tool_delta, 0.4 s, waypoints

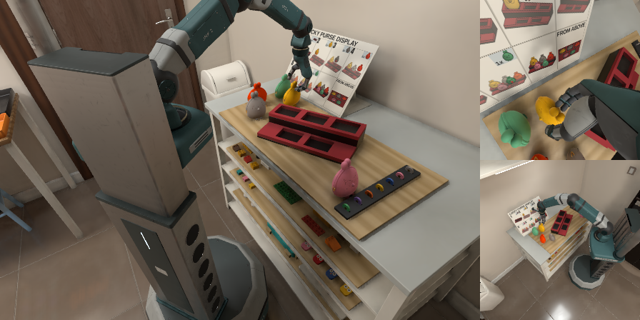R 191 519 1134, -44 80 41, 58 60 -55, 42, tips 15 19 124, 21 75 126, 4 75 125. Base. Camera 1440, -6 63 77, 100 9 0

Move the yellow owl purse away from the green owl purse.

R500500500500500500479t500513500i500487500m500488500
